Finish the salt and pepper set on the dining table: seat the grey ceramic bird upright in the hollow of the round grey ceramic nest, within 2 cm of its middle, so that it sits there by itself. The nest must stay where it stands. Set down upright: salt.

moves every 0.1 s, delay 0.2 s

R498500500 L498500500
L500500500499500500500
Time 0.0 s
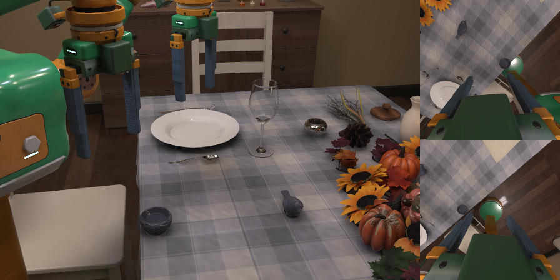C527 R465567382500600500440500420080e419528369 L493573442499600500441500419080e458526476

L507501503496500498500
L518503507491500496500e502511512
L531506513485500493500e503519518
L542512520482500491500e505528523
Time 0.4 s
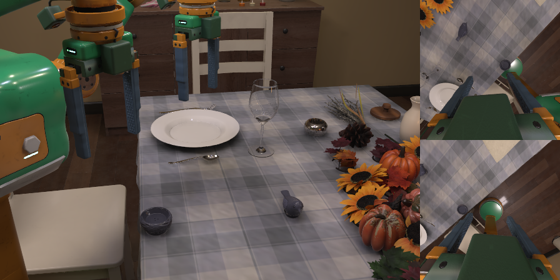C527 R465567381500600500440500420080e419528369 L495573443501600496441497420080e458527477

L549522526481500488500e508537525
L553534527483502487500e512544521
L552547524487504487500e514548514
L548559517492506487500e517550506
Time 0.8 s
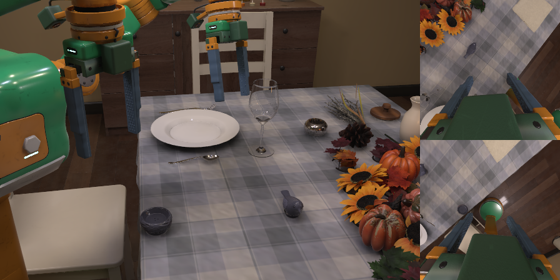C527 R465567382500600500440501420080e419528369 L511579450511595472439484422080e460539486

L542564506497509487500e519548498
L534564496502511488500
L526556488505512489500e518534486
L519546484506513490500e516525485
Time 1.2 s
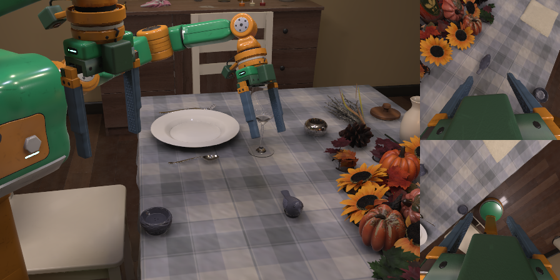C527 R465567382500600500440500420080e419528369 L533606456523586455427484434080e468560489

L513533485506511492500
L508520490505507495500
L502509495503503497500
hold
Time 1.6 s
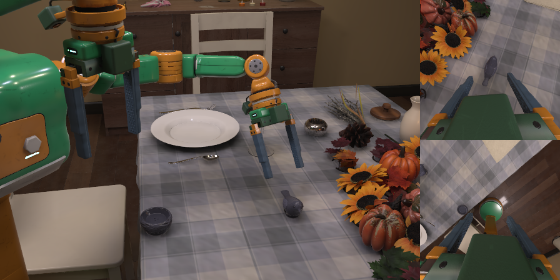C527 R465567381500600500440500420080e419528369 L541624449525586456415498448080e474572483

L498499500
hold
hold
hold
hold
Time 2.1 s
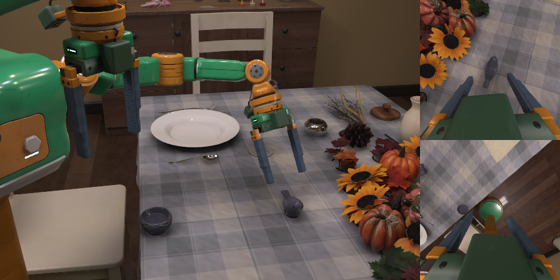C527 R465567382500600500440500420080e419528369 L541625449526587457414500449080e475573482

L497499499
hold
L497499500
hold
hold
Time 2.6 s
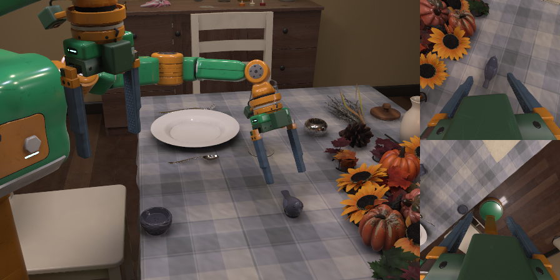C527 R465567382500600500440500420080e419528369 L541625448526587457414500449080e475573482

L500508495
L502517490500501500500
L504523487
L506525486500500500478
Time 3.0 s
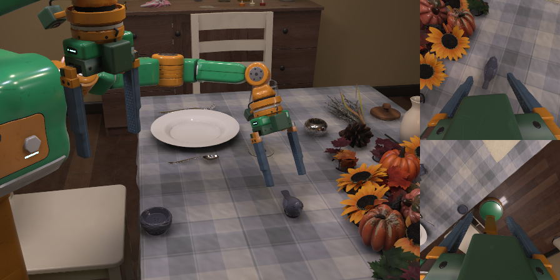C527 R465567382500600500440500420080e419528369 L542628447525587457414500449080e475573482

L505523488500500500500
L503517491
L501511494
L500506497
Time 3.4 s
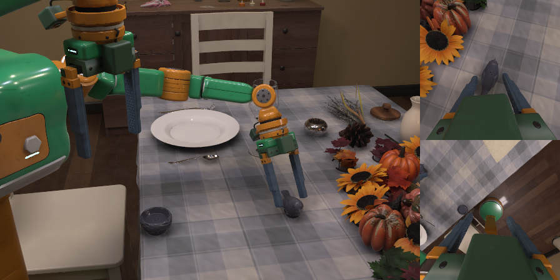C527 R465567381500600500440500420080e419528369 L544638442525587457413499450058e478579475

L499502499
hold
hold
L498499499500500500460
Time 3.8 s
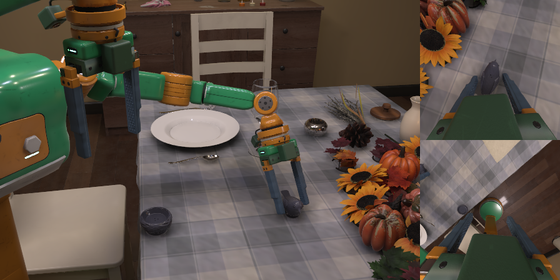C527 R465567382500600500440500420080e419528369 L545640440525587457414500450058e479581472

L498499499500500500460
L498499499500500500460
L498499500500500500490
L497498500500501500490
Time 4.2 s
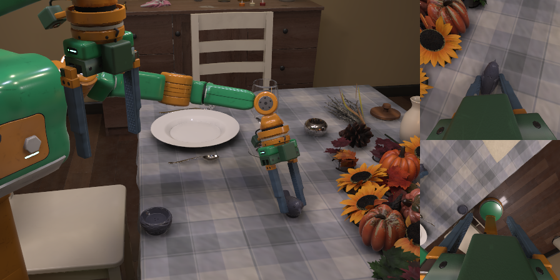C527 R465567382500600500440500420080e419528369 L545640440525587457414500450040e479581472

L493492499500505499490
L488484497500510499500
L478481496500514500500
L467480494500516500500
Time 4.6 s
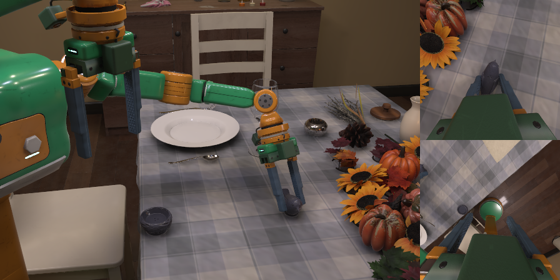C527 R465567382500600500440500420080e419528369 L544638440523587456411500454040e479581473

L459482492499517500500
L454485491499517500500
L452488491500517501500
L450491491500518501500
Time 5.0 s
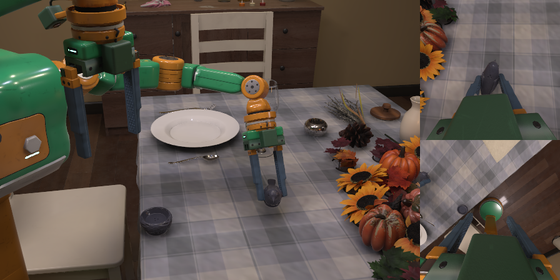C527 R465567382500600500440500420080e419528369 L532632438514587452404501473040e475575482

L451493491499517501500
L451493492499517501500e488477508
L451494493500517501500e487481507
L450496492500517501500
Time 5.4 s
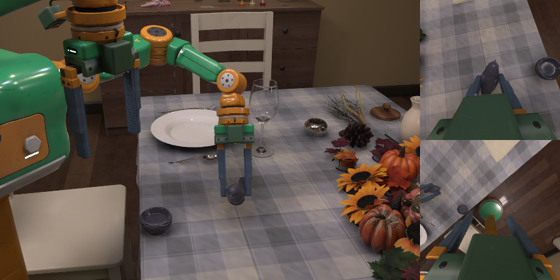C527 R465567382500600500440500420080e419528369 L510627434501587450400500500040e468561489

L450498492500517501500
L452498492500517501500
L455500493500517501500
L458501494500517501500
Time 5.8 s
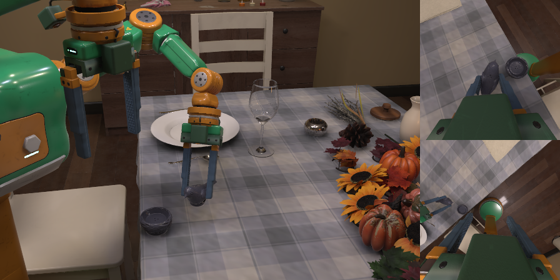C527 R465567382500600500440500420080e419528369 L489626431488587452403500524040e462553492

L465502495500515501500
L474504497499512500500
L483505498499508500500
L491503499500504500500
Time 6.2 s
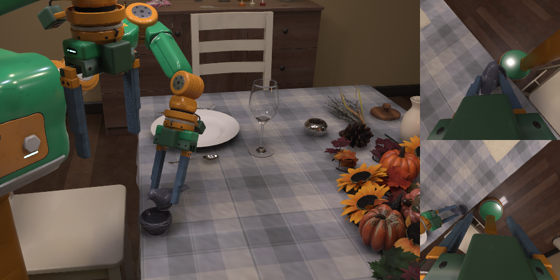C527 R465567382500600500440500420080e419528369 L475626429478587455410500543040e460550492

L496501499
hold
hold
hold
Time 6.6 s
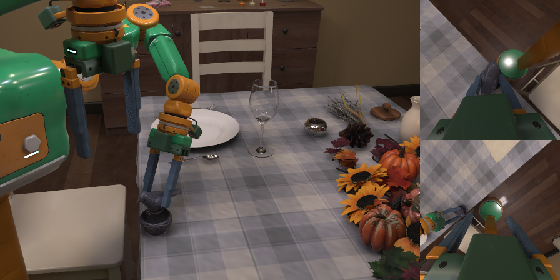C527 R465567382500600500440500420080e419528369 L470628429475586457413500550040e460551492

L499501500
L499503499
L498505498
L498506499
L498505499
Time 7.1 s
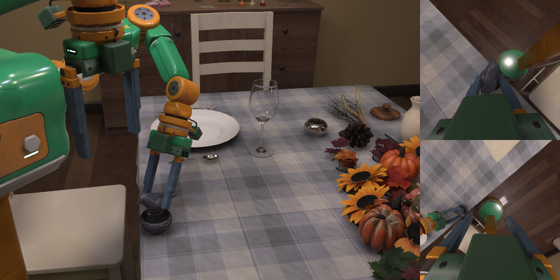C527 R465567382500600500440500420080e419528369 L470629429475586456413500550040e461551492

L498505499
L499505500
L499505500
L499505500
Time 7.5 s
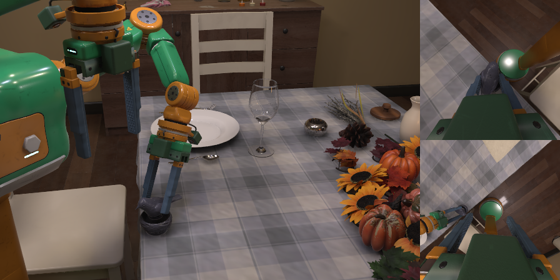C527 R465567382500600500440500420080e419528369 L470631428475586456413500550040e462552492

L499505500
L499505500
L499505500
L499500500
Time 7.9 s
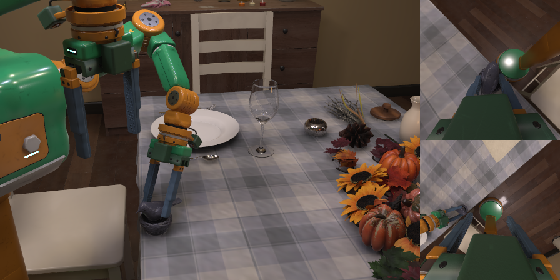C527 R465567382500600500440500420080e419528369 L470634428475586456413500550040e463554491

hold
hold
hold
hold
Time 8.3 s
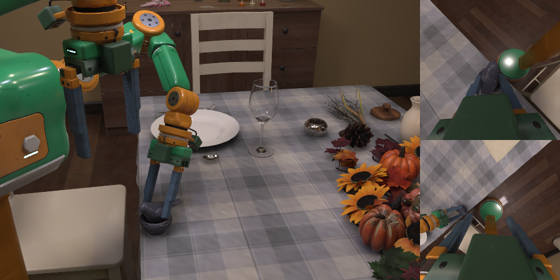C527 R465567382500600500440500420080e419528369 L470634428475586456413500550040e463554491

hold
L498500499500500500516
hold
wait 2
L499499500500500499524
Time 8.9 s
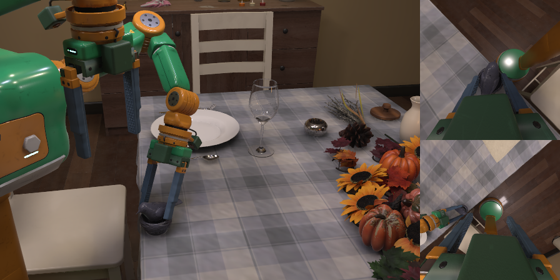C527 R465567382500600500440500420080e419528369 L470634428475586456413500550056e463554491

L500493501
L500484502
L501472504
L502460506
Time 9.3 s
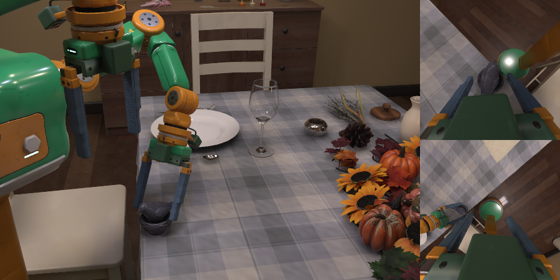C527 R465567382500600500440500420080e419528369 L470633429475587456413501550080e462553491

L503454508
L504454510500500501500
L504463509
L503476507
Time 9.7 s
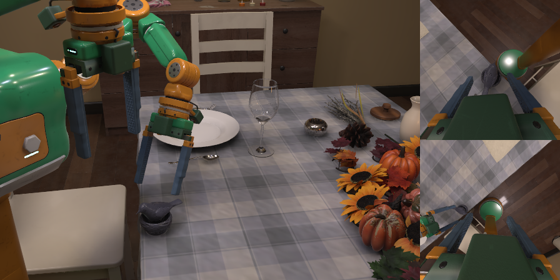C527 R465567382500600500440500420080e419528369 L471620431476587457413501550080e455546493

L501487504
hold
hold
hold
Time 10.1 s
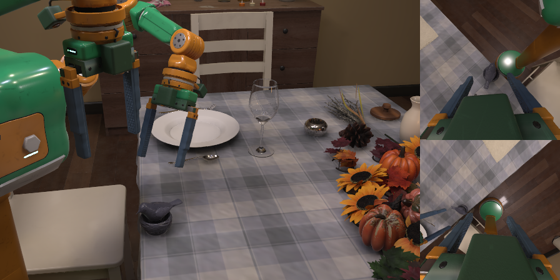C527 R465567382500600500440500420080e419528369 L473606435475587457413500550080e451544494

hold
hold
hold
hold
